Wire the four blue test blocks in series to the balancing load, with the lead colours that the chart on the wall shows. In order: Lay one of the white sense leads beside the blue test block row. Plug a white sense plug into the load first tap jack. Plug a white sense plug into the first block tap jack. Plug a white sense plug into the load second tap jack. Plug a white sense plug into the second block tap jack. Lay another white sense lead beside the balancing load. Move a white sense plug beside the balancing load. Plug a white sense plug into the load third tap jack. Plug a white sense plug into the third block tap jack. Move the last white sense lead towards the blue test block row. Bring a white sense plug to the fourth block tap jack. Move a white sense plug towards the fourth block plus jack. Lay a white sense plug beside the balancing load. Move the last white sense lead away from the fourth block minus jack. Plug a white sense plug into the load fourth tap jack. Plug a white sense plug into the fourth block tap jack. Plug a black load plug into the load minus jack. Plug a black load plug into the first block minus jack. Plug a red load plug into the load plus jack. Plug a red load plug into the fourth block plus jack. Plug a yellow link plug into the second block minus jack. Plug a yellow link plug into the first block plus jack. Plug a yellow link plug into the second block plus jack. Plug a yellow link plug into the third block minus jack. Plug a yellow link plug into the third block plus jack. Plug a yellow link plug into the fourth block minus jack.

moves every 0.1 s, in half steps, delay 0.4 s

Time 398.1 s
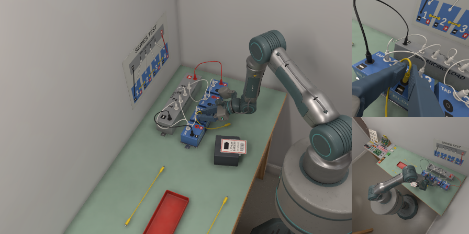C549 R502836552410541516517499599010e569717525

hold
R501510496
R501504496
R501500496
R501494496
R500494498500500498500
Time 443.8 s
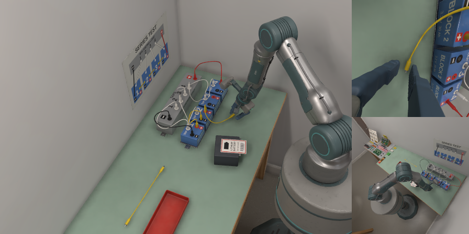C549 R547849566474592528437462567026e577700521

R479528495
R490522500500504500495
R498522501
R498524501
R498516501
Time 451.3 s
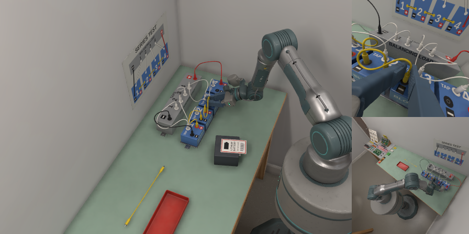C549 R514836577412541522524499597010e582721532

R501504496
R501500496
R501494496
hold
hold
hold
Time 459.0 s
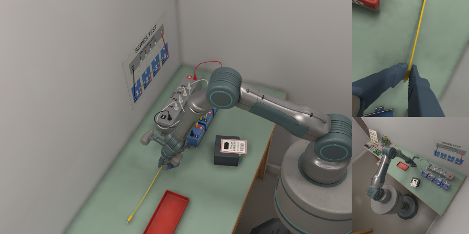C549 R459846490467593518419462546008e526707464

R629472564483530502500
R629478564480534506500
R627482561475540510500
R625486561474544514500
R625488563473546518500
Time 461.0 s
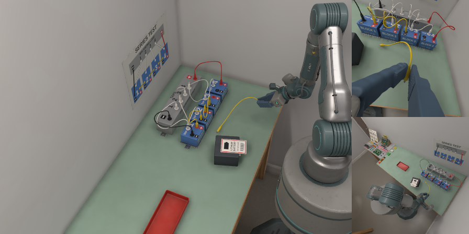C549 R580825561436566539553501585008e617687522

R428488569525498526500
R379488533522490528500
R355490507520484527500
R353492496518482527500
R353496494517480525500
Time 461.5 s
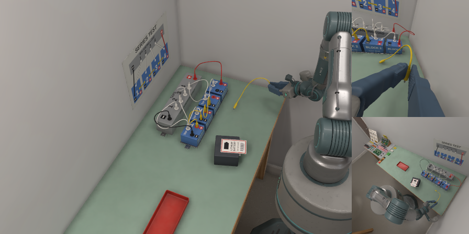C549 R593823587435541564570502571008e633702529

R354500492516478520500
R356506492517478516500
R362512494517478514500
R380522494516480510500
R402528495513484505500
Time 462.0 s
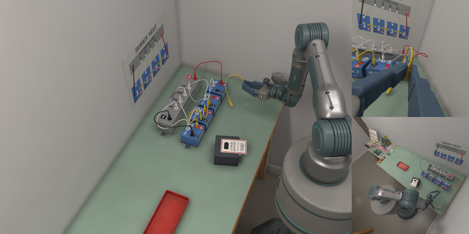C549 R557821589419514557558506581008e613718537

R431532496508490502500
R453530497
R476520496
hold
hold
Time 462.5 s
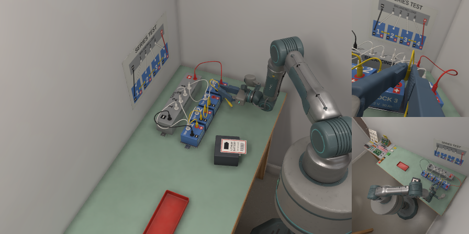C549 R528827590410500544544500590008e593734538

hold
hold
hold
R499496496
R495496495
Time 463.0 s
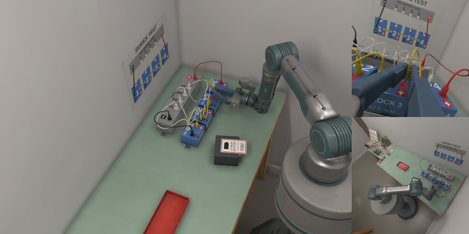C549 R524831590410500543543499590008e588740538

R495496495
hold
hold
hold
R510498494503500505500
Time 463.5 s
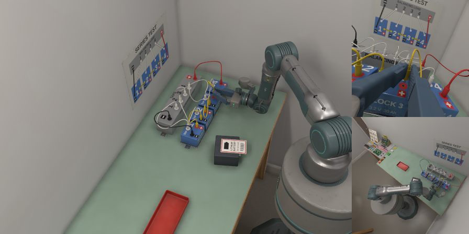C549 R523831589410500543543499590008e588740538

R516502492506500510500
R514506493
R505506497
R499506498
R499508496
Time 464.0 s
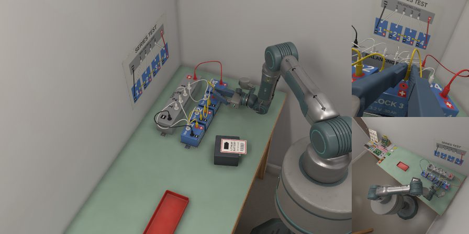C549 R524831589410498543543499590008e588740538

R501504496
hold
hold
R500494498
R500490498
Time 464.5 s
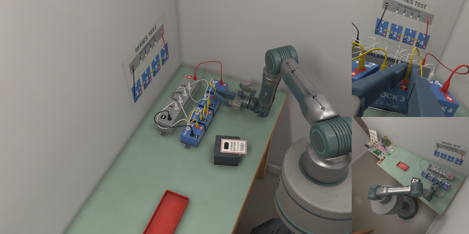C549 R525833588410495543543499590008e589745538

R496490501
R491494502
R491496502
hold
R500496498
hold
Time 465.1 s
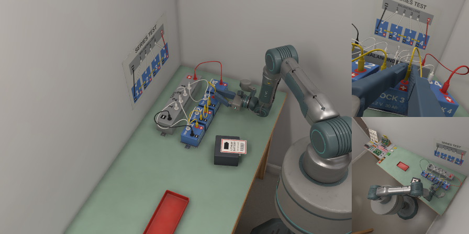C549 R525833589410495543543499590008e589744538

hold
R501502496
R501508496
R500506498
hold
hold
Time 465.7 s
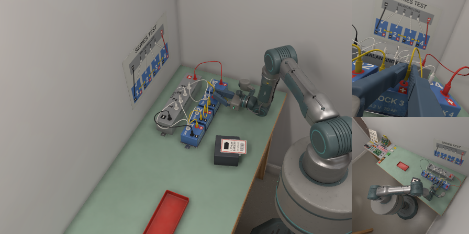C549 R524833589410495543543499590008e588745538

R501502496
R501504496
R500504498
hold
hold
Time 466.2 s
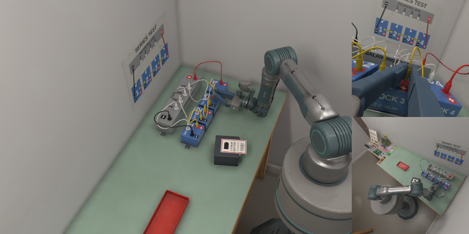C549 R524834589410495543543499590007e588746538

R501500496
R501496496500500500511
hold
hold
hold
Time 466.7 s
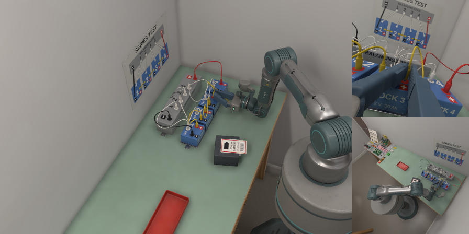C549 R524834589410495543543499590007e588747538

R499496498499500498500
R496496501492500484500
R491494504485500470500
R491492504483500461500
R492496500481500459500
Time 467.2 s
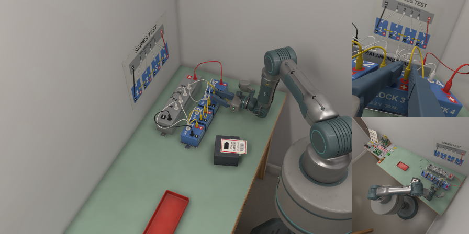C549 R524834589410495543543499590018e588747538

R496496499481500459500
R499498498483500461500
R501498496488500474500
R499498496494500490482
hold
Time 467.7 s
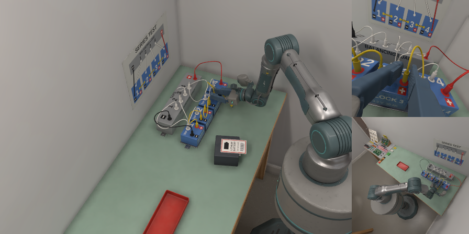C549 R522834590413526542544499590018e586730536

hold
R501496496
hold
hold
hold
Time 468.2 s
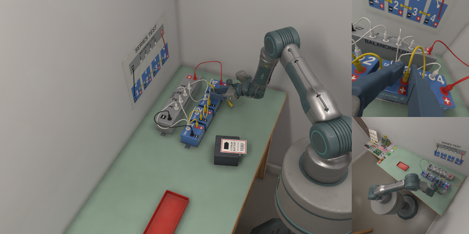C549 R521834590418541540544500590011e585719533

hold
R501504496
R501512496
R501518496
R501518496
R501520496
R501518496
hold
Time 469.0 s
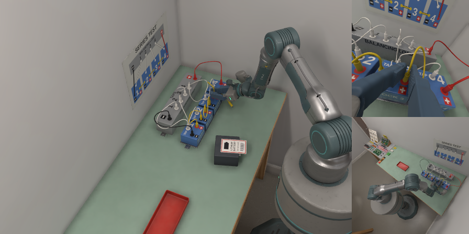C549 R521835590418541540544499590010e585720533

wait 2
R501510494
R501504494
R501500494
R501494494
hold
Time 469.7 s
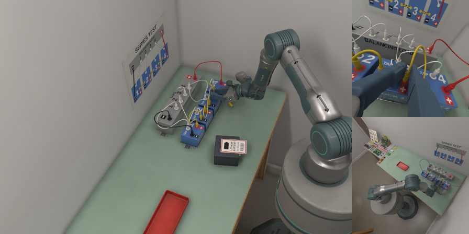C549 R521836590418540540543500590010e585722533

hold
hold
R501494494500500500512
hold
hold
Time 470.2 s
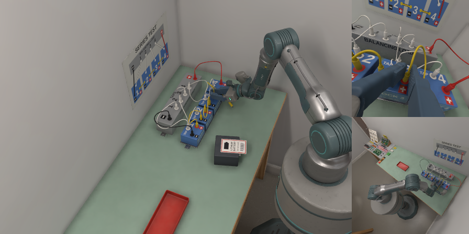C549 R521836590418541540544499590010e585720533

R503494497
hold
hold
hold
hold
R507494497
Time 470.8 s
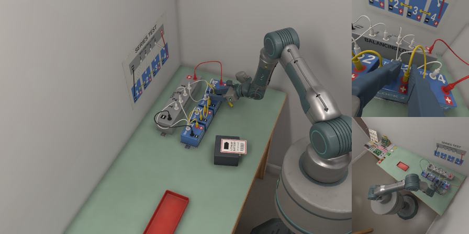C549 R522836590418541540544499590022e585720533

R518486494
R531478489
R541472481
R549470477498500500500
R551468477494498501500
R543478482479494501500
R532492487462488503500
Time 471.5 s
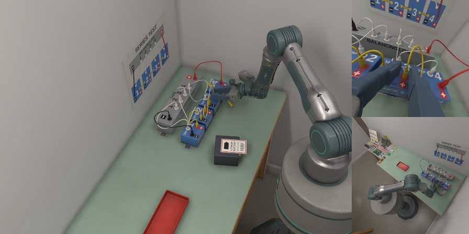C549 R526833589418541540544499590022e587718533

R522504493450482496504
R517514496448480486500
R515516497451482472500
R515520497458486461500
R515520497464492452500
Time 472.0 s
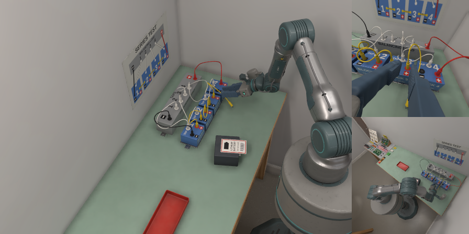C549 R537829584416547527539517591022e597710533

R515522499472498444500
R516522502481502440500
R516522502490508438500
R518522502498512438500
R516520504506514440500
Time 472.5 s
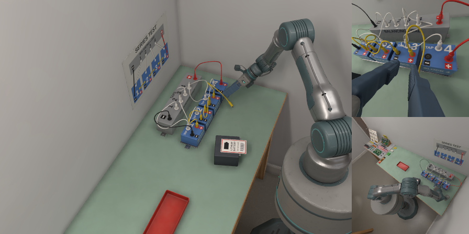C549 R541834585433574495538540583026e596710533

R513520505510516449500
R512520503514514458500
R510524502513510470500
R508532500508506483500
R506530499
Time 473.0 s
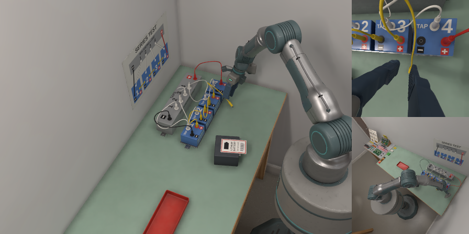C549 R544840587479598496562517577026e583709528

R502516499
hold
hold
R501496496
hold
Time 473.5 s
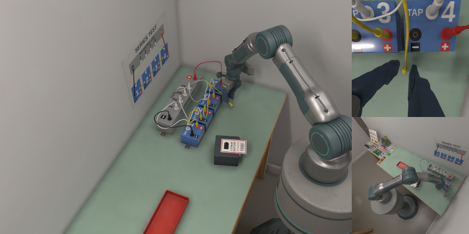C549 R546847589496600503569500573026e576713527

hold
R503496497
hold
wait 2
R497510497511496505500
R494520499518494510496
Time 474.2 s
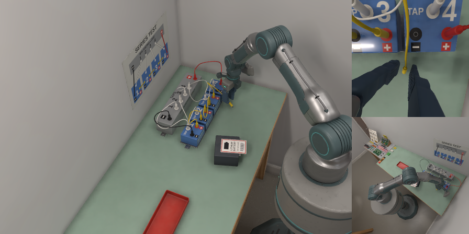C549 R546847588496600503569500573026e575713527

R495526497514494510500
R498526500507498504492
R497522497
R495512497502500500496
R497504495
R499500494500500500500
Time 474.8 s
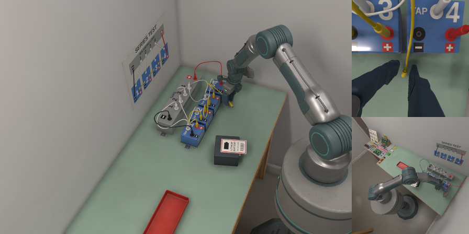C549 R545851589491599511566497575023e576713527

hold
R499496496
R499496498500500500486
hold
hold
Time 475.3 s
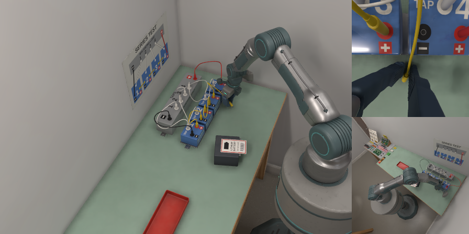C549 R544855588491599513566497575014e575716527

hold
hold
hold
R500466498
R498436500500498502500
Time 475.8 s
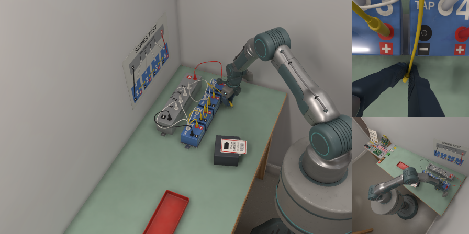C549 R544855588491599512566497575010e574716527

R494420501497492512500
R492428500492486525500
R486438505491480537500
R482444508494476544500
R477448511503476550500
R476448515510480554500
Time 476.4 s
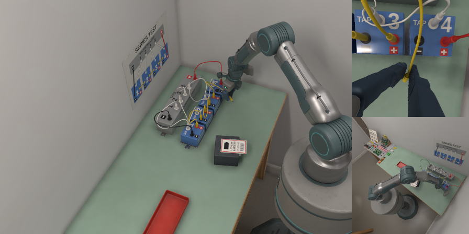C549 R543843588485598511564501577010e577708525

R473452518520484554500
R472456524528486554500
R469462528539490550500
R468470531545494544500
R465494533542498531500
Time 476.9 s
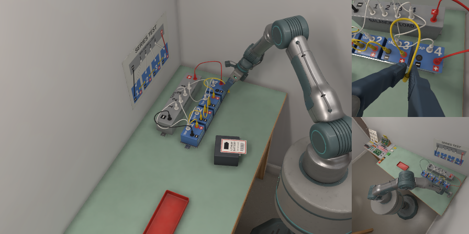C549 R538830591447585505542521588010e589704528

R466520531532500520500
R473536520518502510500
R482538508507502506500
R492524500
hold
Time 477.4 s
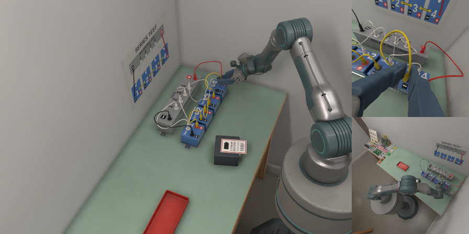C549 R530824599421556523530503595010e594708531

R501498496
hold
hold
hold
R500504498
R499510498
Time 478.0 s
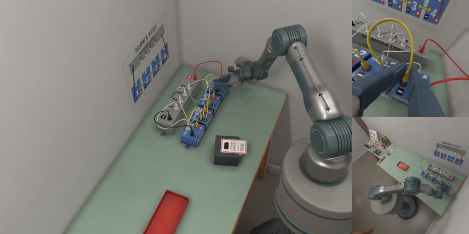C549 R526831602419552526531499595010e592718534

R499516496
R501514496
hold
hold
hold
R501508496
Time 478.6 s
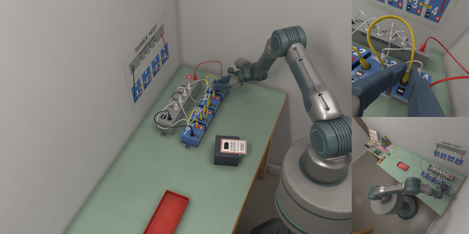C549 R526833602419552526530500595010e591720535

R501516496
R501520496
R500522498
R500522498500500498500
R501518496
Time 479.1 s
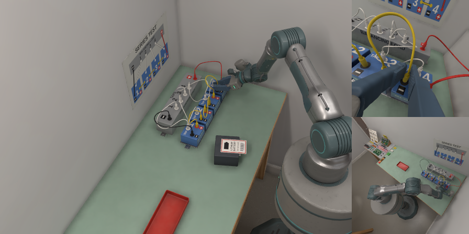C549 R526835602419552526530500595010e591721535

hold
hold
hold
R501512496
R501506496
R501500496
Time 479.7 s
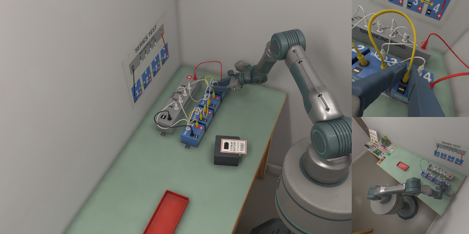C549 R526836602418551526530499595010e591724536

R501496496
R501494496
hold
hold
hold
R502494499500500500512
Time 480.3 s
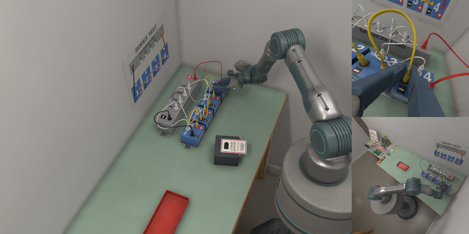C549 R526836602419552526530499595010e591723536

hold
hold
R501498496
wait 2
R503496497
R511490496
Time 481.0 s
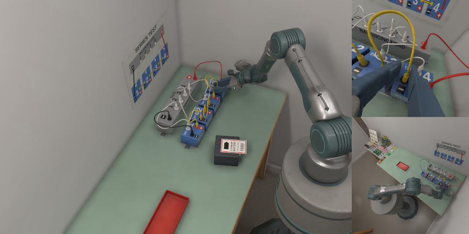C549 R526836602419552526530499595022e591722535

R524480495
R537470490
R545464484
R548456479
R547448474497502497528
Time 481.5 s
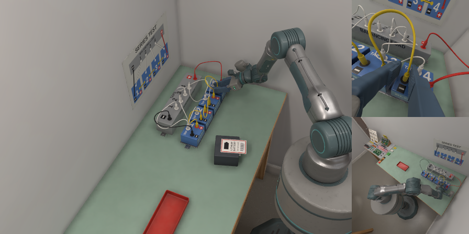C549 R527836602419552526530499595022e592722535

R553436459492500490500
R559426442486498482500
R564420429483498475500
R561426432486498472500
R542454479494498474500
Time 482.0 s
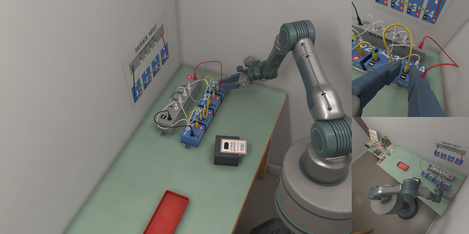C549 R538827598419553527531500595022e599711533

R522486530501498480500
R505492547503498488500
R500480535505498497500
R501478513
R502488500
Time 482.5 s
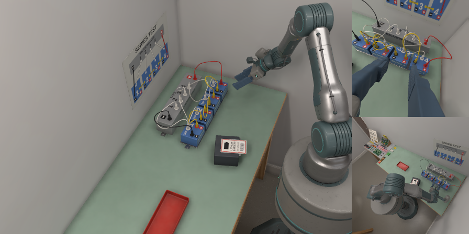C549 R553810585431570521531503595050e604686520

hold
hold
hold
hold
hold
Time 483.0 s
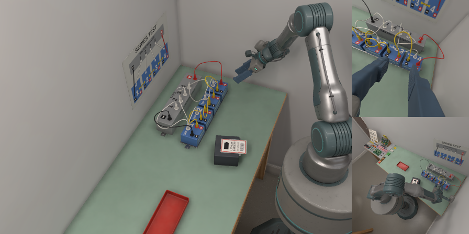C549 R553807593434572521530499595050e604686520

hold
hold
hold
hold
hold
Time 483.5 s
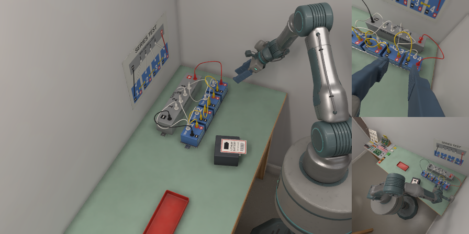C549 R553807593434572522530499595050e604686520

hold
hold
hold
hold
hold
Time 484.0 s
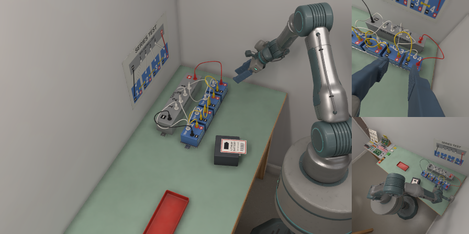C549 R553807593434572522530499595050e604686520

done
